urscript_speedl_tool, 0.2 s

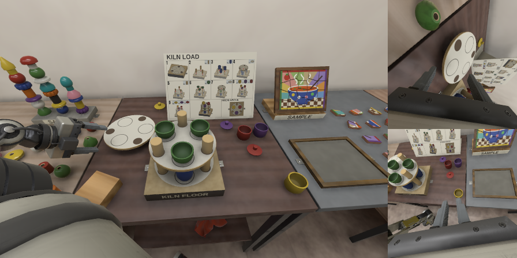R 330 197 135, -21 77 61, 95 1 32, 19. L -327 382 367, 48 66 58, 45 -75 48, 75. Base. Head 32 42. Camera 472, 0 68 74, 100 0 0

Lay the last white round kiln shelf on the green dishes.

speedl(in_tool([0.000, 0.000, 0.000, 0.00, 0.00, 0.00]), a=5) # right
rq_move(210) # right
speedl(in_tool([0.106, -0.130, 0.093, -0.07, 0.05, -0.16]), a=5) # left
rq_move(80) # left
set_base([0.000, 0.000, 0.00])
set_head([0.00, 0.00])
